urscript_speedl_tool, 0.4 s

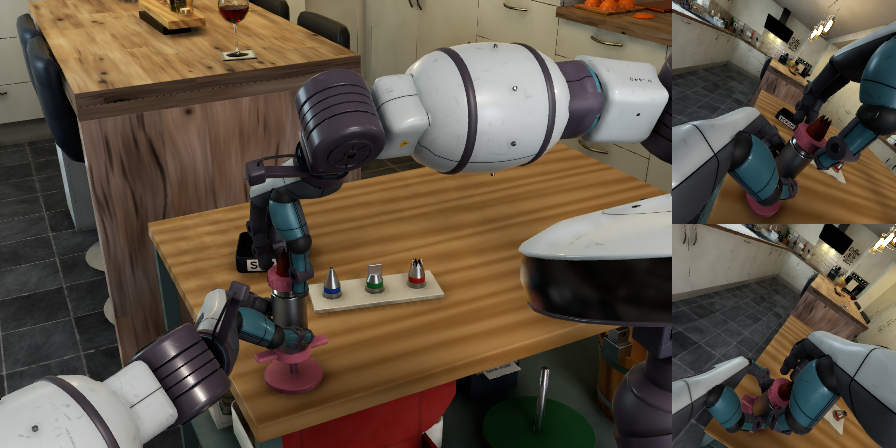R -78 478 855, -1 100 -2, -48 1 88, 63, tips 21 15 153, 30 98 154, 5 98 154. L -81 563 853, 70 47 54, 61 -1 -79, 39, tips 21 -26 153, 30 -85 155, 6 -85 154. Camera 647, -1 44 90, 100 3 0

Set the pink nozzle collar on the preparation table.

speedl(in_tool([-0.004, -0.002, 0.003, 0.02, 0.00, 2.03]), a=5) # right
rq_move(126) # right
set_thumb([0.000, 0.003, 0.000]) # right
set_index([-0.002, -0.001, 0.001]) # right
set_middle([0.000, 0.000, 0.000]) # right
speedl(in_tool([0.000, 0.000, 0.000, 0.00, 0.00, 0.00]), a=5) # left
rq_move(204) # left
set_thumb([0.000, 0.000, 0.000]) # left
set_index([0.000, 0.000, 0.000]) # left
set_middle([0.000, 0.000, 0.000]) # left
